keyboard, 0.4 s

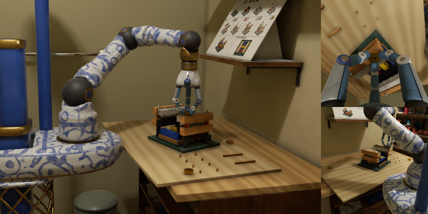R 105 279 1351, -1 100 1, -80 -1 60, 23, tips 0 -20 147, 17 10 146, -16 10 146. Base. Camera 445, 0 20 98, 100 -3 0

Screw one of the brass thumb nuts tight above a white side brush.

> q28 z5 thumb 0 -12 4 index 13 9 6 middle -12 10 6
